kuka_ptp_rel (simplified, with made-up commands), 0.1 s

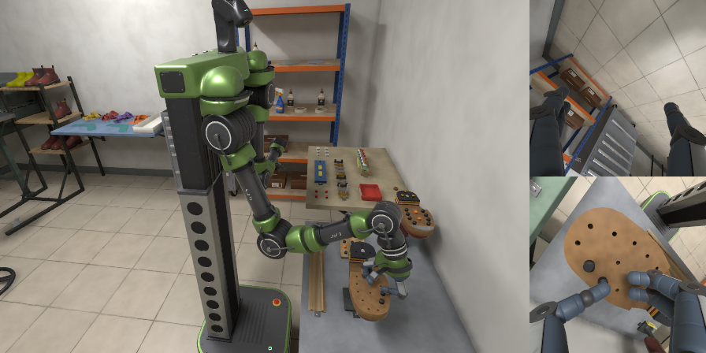R joints 16 15 110 -12 -100 -158, 515 -352 1023, -16 15 -98, -71 66 22, 20, tips 0 -17 128, 12 20 130, -12 20 131. L joints 79 -14 117 -28 -108 -33, 81 565 883, -1 48 -88, -70 -63 -33, 126, tips 0 75 145, 12 -74 147, -12 -74 147. Torso joints 698. Base. Camera 306 -954 1703, -16 86 -48, 99 16 -3

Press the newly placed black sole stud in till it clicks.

R: PTP_REL {A1 -0.98, A2 -1.26, A3 2.35, A4 -1.66, A5 1.35, A6 0.29}
R: GRIP(37.9)
R: SET_thumb({thumb_x 0.0, thumb_y 7.2, thumb_z -2.8})
L: PTP_REL {A1 0.07, A2 0.02, A3 -0.05, A4 0.02, A5 0.05, A6 -0.05}
